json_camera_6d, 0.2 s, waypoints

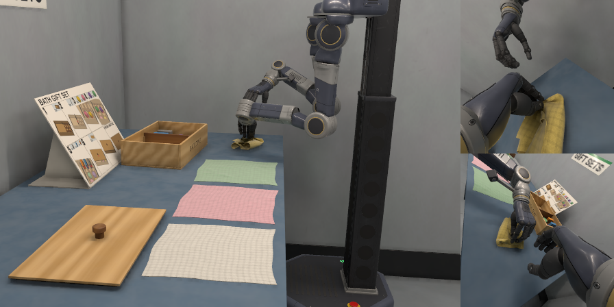R 112 -183 2084, -20 98 7, -68 -9 -72, 40, tips 15 19 124, 21 74 125, 4 74 126, -12 75 122, -27 76 109. L 88 -74 2012, 2 77 64, -9 64 -77, 0, tips 14 -39 125, 21 -51 126, 3 -49 124, -12 -47 122, -28 -49 109. Base. Camera 475, 2 -97 -26
{"right": {"position": [0.112, -0.183, 2.084], "rotation": [0.702, 0.191, -0.686, -0.683, -0.090, -0.725], "gripper": 0.040, "thumb": [0.015, 0.019, 0.124], "index": [0.021, 0.074, 0.125], "middle": [0.004, 0.074, 0.126], "ring": [-0.012, 0.075, 0.122], "little": [-0.027, 0.076, 0.109]}, "left": {"position": [0.088, -0.074, 2.012], "rotation": [0.995, 0.046, -0.084, -0.094, 0.636, -0.766], "gripper": 0.000, "thumb": [0.014, -0.039, 0.125], "index": [0.021, -0.051, 0.126], "middle": [0.003, -0.049, 0.124], "ring": [-0.012, -0.047, 0.122], "little": [-0.028, -0.049, 0.109]}, "base": [0.000, 0.000, 0.000]}

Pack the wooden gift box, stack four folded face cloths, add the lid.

{"right": {"position": [0.111, -0.183, 2.084], "rotation": [0.705, 0.192, -0.683, -0.679, -0.098, -0.728], "gripper": 0.040, "thumb": [0.015, 0.019, 0.124], "index": [0.021, 0.074, 0.125], "middle": [0.004, 0.075, 0.125], "ring": [-0.012, 0.075, 0.122], "little": [-0.027, 0.077, 0.109]}, "left": {"position": [0.088, -0.074, 2.012], "rotation": [0.995, 0.048, -0.083, -0.095, 0.637, -0.765], "gripper": 0.000, "thumb": [0.018, -0.065, 0.113], "index": [0.020, -0.039, 0.119], "middle": [0.004, -0.049, 0.122], "ring": [-0.013, -0.052, 0.122], "little": [-0.028, -0.053, 0.109]}, "base": [0.001, 0.000, 0.001]}
